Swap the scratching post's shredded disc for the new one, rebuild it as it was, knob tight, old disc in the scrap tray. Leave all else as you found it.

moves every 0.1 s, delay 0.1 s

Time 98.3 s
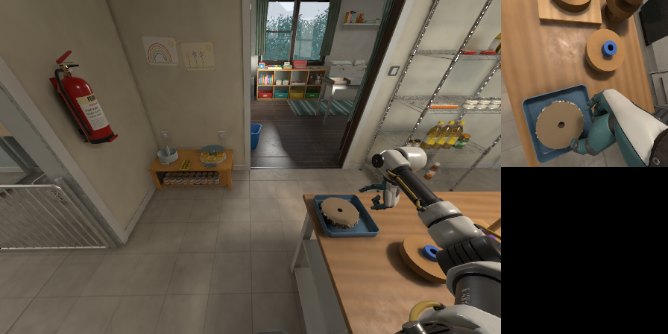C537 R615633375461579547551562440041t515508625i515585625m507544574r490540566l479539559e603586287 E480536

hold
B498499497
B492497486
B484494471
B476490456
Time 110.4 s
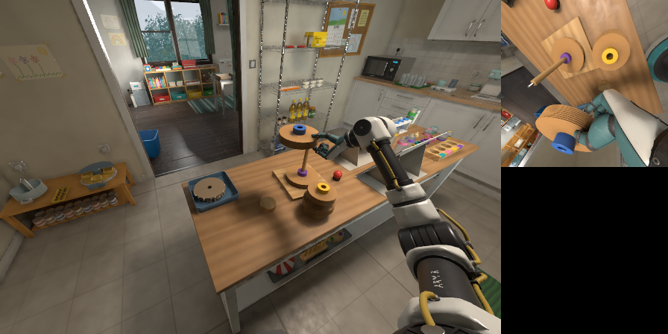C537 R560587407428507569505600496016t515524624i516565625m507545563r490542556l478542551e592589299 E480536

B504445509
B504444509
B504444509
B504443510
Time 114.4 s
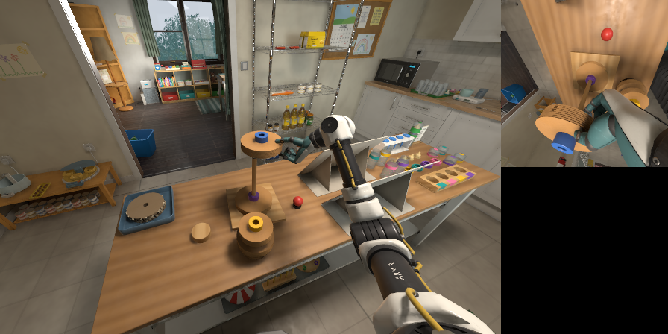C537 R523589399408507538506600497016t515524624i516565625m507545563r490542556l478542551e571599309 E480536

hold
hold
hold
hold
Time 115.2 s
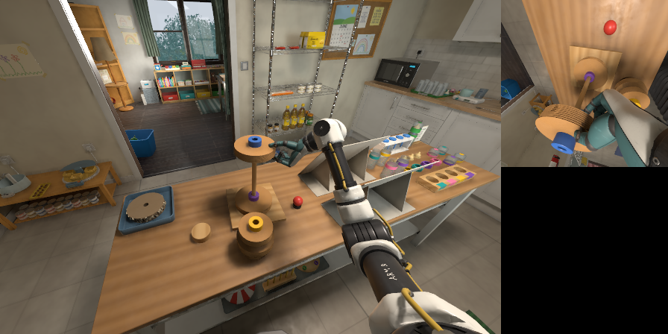C537 R518592398406507534507600497016t515524624i516565625m507545563r490542556l478542551e567601309 E480536

R499514498
R499513498
R499512498
hold
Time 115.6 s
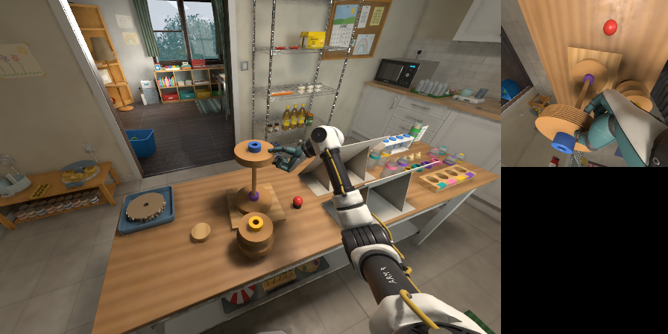C537 R518599398406507534507600497016t515524624i516565625m507545563r490542556l478542551e567603307 E480536

hold
R499498499
hold
hold
R499508498
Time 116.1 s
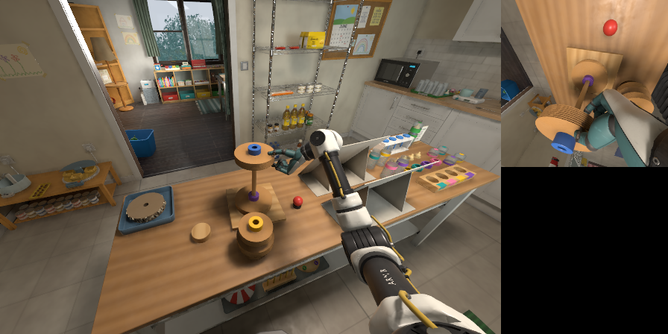C537 R518601398406507534507600497016t515524624i516565625m507545563r490542556l478542551e567604306 E480536

R499519498
R500529498
R500531499
R500537499500501500500
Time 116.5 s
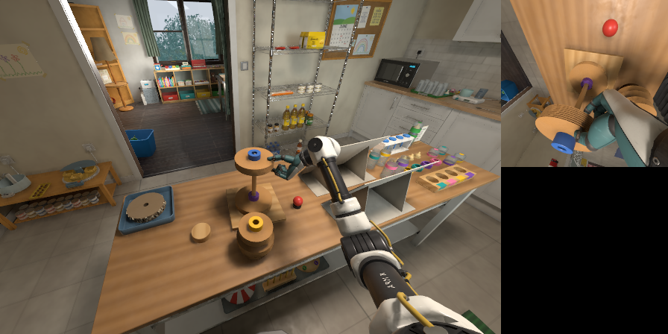C537 R518609398406507534507600497016t515524624i516565625m507545563r490542556l478542551e567606305 E480536

R499542499
R499546498
R499546498
R500547498
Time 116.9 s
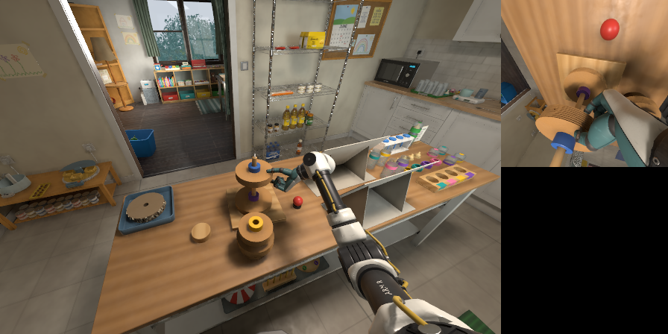C537 R518626398407507535507600497016t515524624i516565625m507545563r490542556l478542551e565611301 E480536

R499546499
R500545499t503518496r500501500
R499542499
R500533499
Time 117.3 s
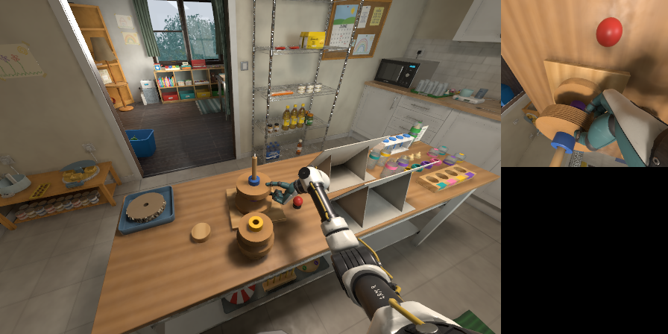C537 R518644398406507535507600497016t516524624i516565625m507545563r490543556l478542551e562615299 E480536

R499524498
R499512498t501518495i502484495
hold
hold
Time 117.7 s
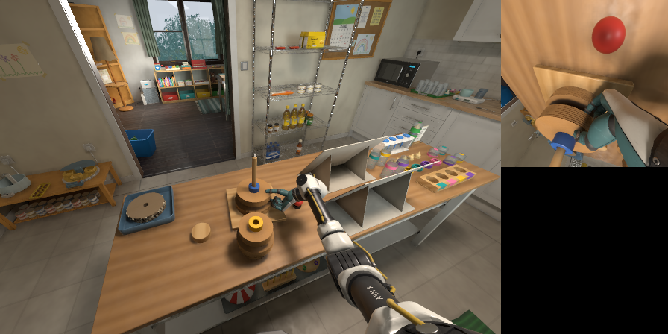C537 R518652398407507535506600497016t516524625i515565625m507545563r490543556l478542551e559616299 E480536

hold
hold
Rt501509498i501492498
Rt500501500i500500501
Rt500498500i500502500
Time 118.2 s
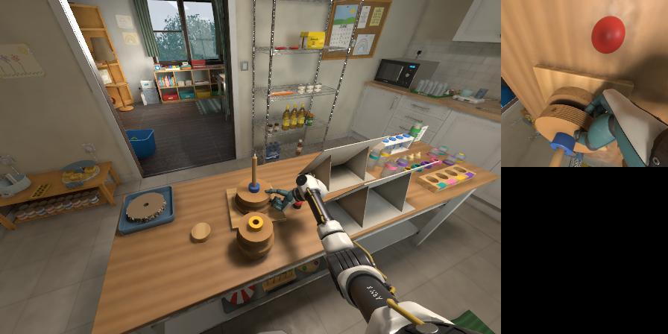C537 R518653398407507535507600497017t516524625i515565625m507545563r490543556l478542551e559616299 E480536

Rt500496500i500504500
R499498499t500495499i500507499m500499503r500499502l500499501
Ri500509500m500500506r500500504l501498505
Rt500499500i500510500m500500506r500499504l500499504
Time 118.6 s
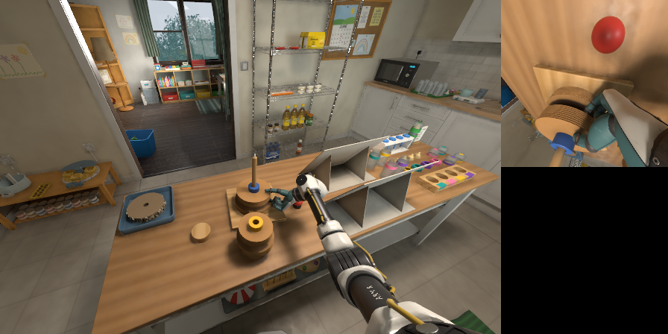C537 R518652398407507535507600497022t515519624i515568625m507544565r490542557l478541551e559616299 E480536

Ri500510500m500500506r500498506l501498504
R505501497t500501500i499510500m500499505r500498505l501499504
R515501493t500501500i499511500m500499504r500500503l501499504
R526502486500498500500r500500502
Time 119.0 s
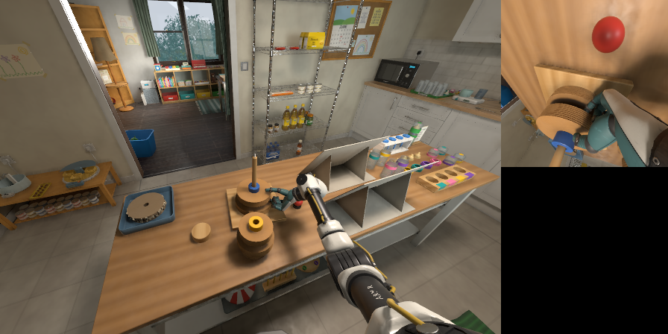C537 R519652398407507535507600497024t515519624i516571625m507544572r490541564l479539557e559616299 E480536

R531501479500495499500i499510501r500500502l500500502
R523499469500489499500t500504500i500498501l500500501
R507497459500481498500t500509499i501487499m500500498r500500499l500500499
R496499451500475498500t501513498i502482498m500500497r500500497l501500497
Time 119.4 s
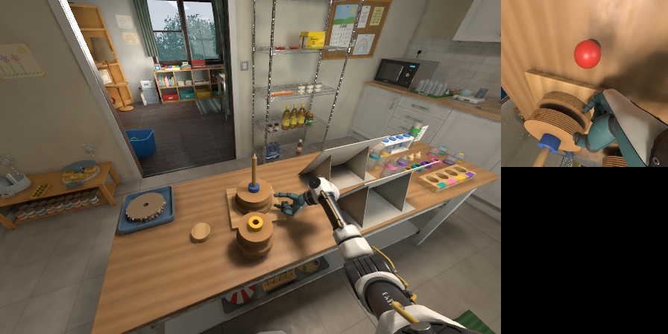C537 R528653389404508526508600497024t515521624i515577626m507543574r490541566l478539559e568615294 E480536

R493502450501472498500t500499500i500499500m500500501r500499501l501500500
R496508451501473498500t499493501r500500502
R500514452500476498500r500500502
R500515457500480499500l500500501
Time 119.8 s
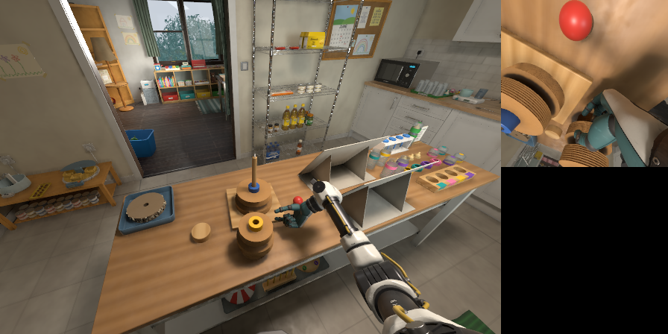C537 R527655370401511493511599501020t515522624i515572625m507543574r490540566l479539559e573616290 E480536

R499512464500484499500t500499500
R497507476500489500500
R497503487500494500500
hold
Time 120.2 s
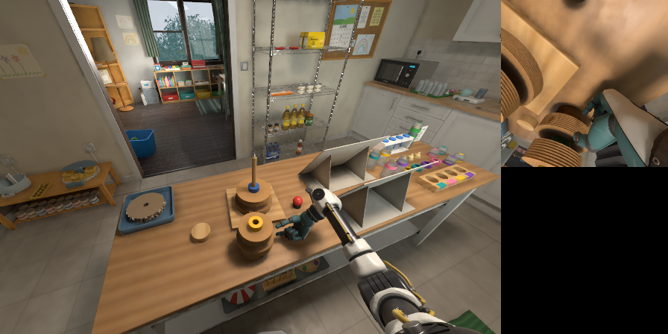C537 R526660357404512475511599503023t515521624i515573625m507543574r490540566l479539560e575618286 E480536

hold
hold
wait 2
R494498498500500499500
R488497497
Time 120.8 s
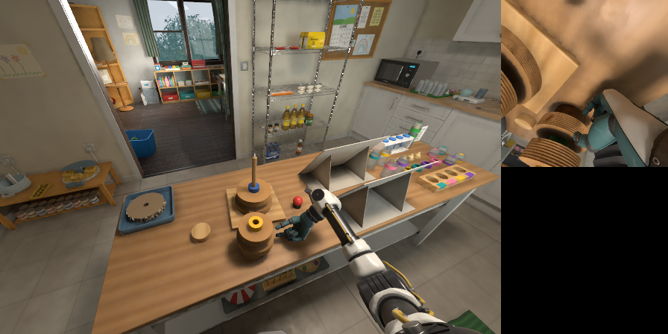C537 R526660356404512474511599503023t515521624i515573625m507543574r490540566l479539560e574619286 E480536

R484497495
R484498495
R485499495
R486498496
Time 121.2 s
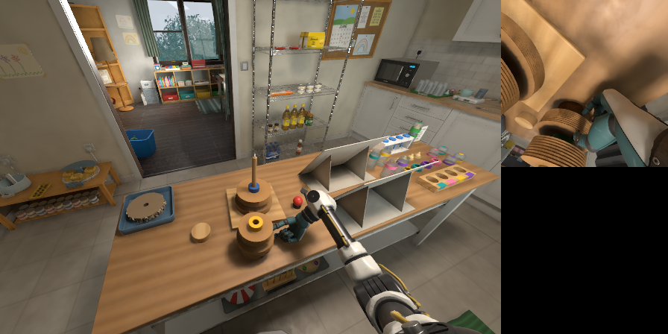C537 R521660355404513474512599503023t515521624i515573625m507543574r490540566l479539560e572620285 E480536

R490498497
hold
hold
Rt500505500i500496500
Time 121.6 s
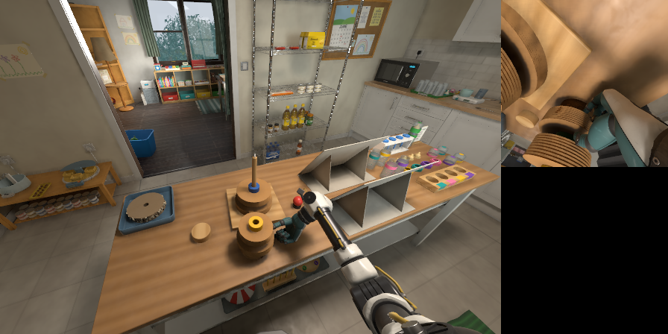C537 R518660354404513474512599503023t515521624i515573625m507543574r490540566l479539560e571622284 E480536

hold
Rt500505500i500495500
Rt500499500i500495500
Ri500495500
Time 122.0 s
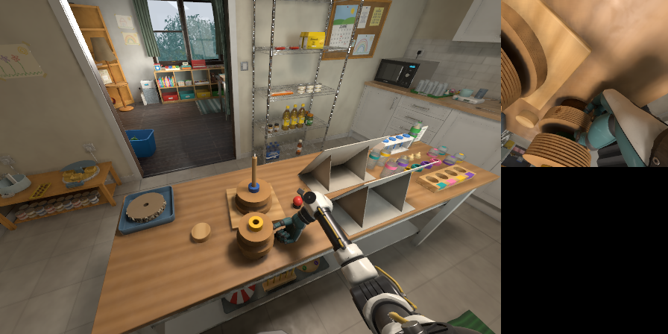C537 R518660354404513474512599503018t515524625i515569626m507543574r490540566l479539560e570622284 E480536

Rt500505499i500496499
Rt501513497i501492497m500500498r500500498l500501498
Rt502519495i502486495m500500497r500500497l501500497
Rt502518496i502485496m500500497l501500497
Ri502485496m500500497r500500497l501501497
